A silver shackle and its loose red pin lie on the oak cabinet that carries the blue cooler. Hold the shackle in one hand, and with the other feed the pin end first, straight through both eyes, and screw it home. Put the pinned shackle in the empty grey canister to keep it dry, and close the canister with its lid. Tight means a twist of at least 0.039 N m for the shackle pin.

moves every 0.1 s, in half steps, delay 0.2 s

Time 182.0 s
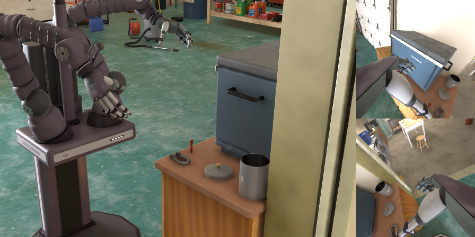C522 R455638633567563539519536409114t515476637i521609641m504609641r487610636l472611618e334585687 L497619761518567428403501477114t515524637i521391641m504391641r487390636l472389618e373599781

hold
Lm500502500
Li498500500m500520499r500512501l500503502
Li496500500m500552482r501549491l498528508
Li495500500m502564459r502570464l501567494
Li496500500m503546445r503557438l505574459
Lr502526453l506541441
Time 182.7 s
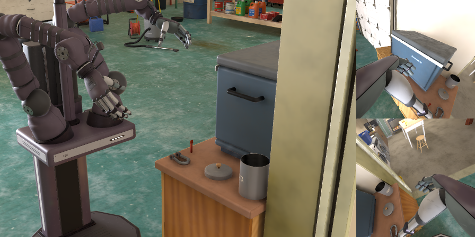C522 R455638633567563539519536409114t515476637i521609641m504609641r487610636l472611618e334585687 L497619761518567428403501476105t515524637i519391641m504419636r488412636l471399623e373599781

Lr502505475l504510458
Lm500501495r501500491l502499484
Ll501499494
hold
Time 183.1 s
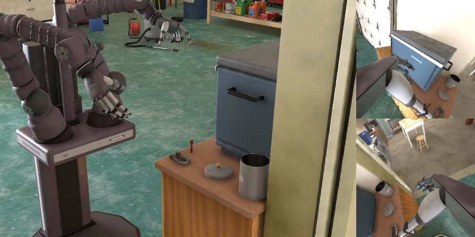C522 R455638633567563539519536409114t515476637i521609641m504609641r487610636l472611618e334585687 L497619761518567428403501476082t515525637i515390641m507464582r491469575l477469569e373599781

Ri501500500r500488501l500497502
Ri502500500m501500500r501451491l498472508 Ll500500499
Ri502500500m502500500r502430464l501433494
Rm502500500r503443438l505426459
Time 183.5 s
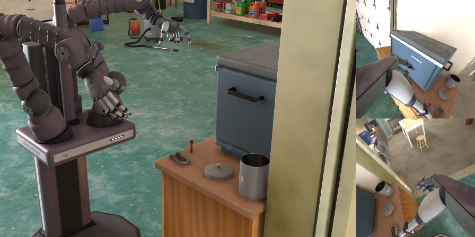C522 R455638633567563539519536409114t515476637i521609641m504609641r487607636l472610619e334585687 L497619761518567428403501476082t515525637i515391641m507465580r491468570l478468563e373599781

Ri501500500r502474453l506459441
Rl504490458
Rr501500492l502501484
Rr500501494l501501494
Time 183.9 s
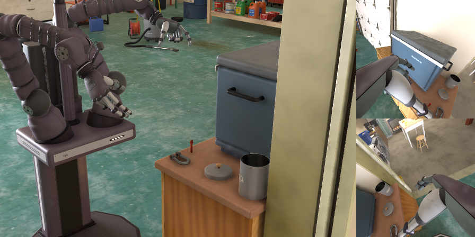C522 R455638633567563539519536409114t515475637i523609641m506609641r490533585l475531594e334585687 L497619761518567428403501476082t515525637i515391641m507465580r491468570l478468563e373599781

R500502500 L500502500
R500508500e500510500 L500510500e500510500
R500514500l500500499e500514500 L500514500e500514500
hold
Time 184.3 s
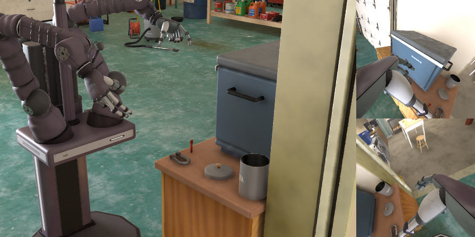C522 R455638633567563539519536409114t515475637i524609641m506609641r491532571l478531564e334585687 L497619761518567428403501476082t515525637i515391641m507465580r491468570l478468563e373599781

hold
hold
R515514514494488499500t500505502i500494500m500494500
R528528527487476499500t500511502i500488500m500488500
